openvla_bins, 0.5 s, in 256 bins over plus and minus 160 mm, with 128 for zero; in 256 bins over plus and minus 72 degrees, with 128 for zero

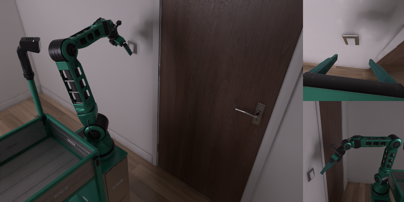R -196 -363 1755, 25 30 92, 75 54 -38, 128. Camera 1913, 0 -81 -58

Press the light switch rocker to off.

done
